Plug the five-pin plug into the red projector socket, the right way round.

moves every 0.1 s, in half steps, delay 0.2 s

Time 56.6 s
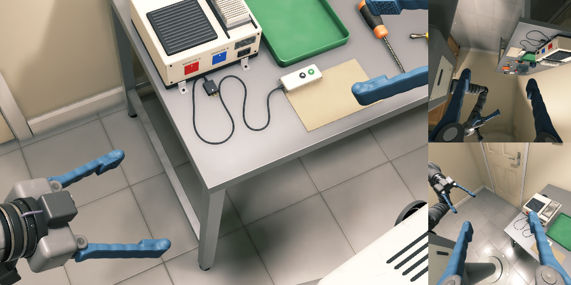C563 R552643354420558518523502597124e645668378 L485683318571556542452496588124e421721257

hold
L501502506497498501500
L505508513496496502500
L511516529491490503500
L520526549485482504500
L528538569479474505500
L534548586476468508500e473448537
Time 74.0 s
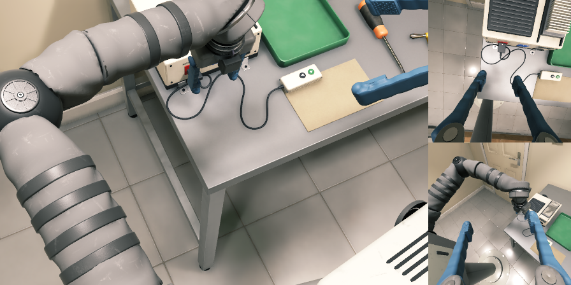C563 R552643354420558518523502597124e646668378 L510728397494598517591498541060e450651334

hold
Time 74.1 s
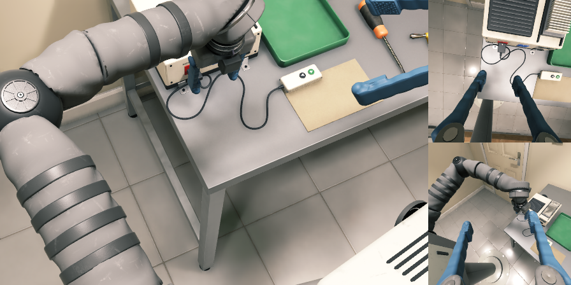C563 R552643354420558518523502597124e646668378 L510728397494598517591498541060e450651334

done
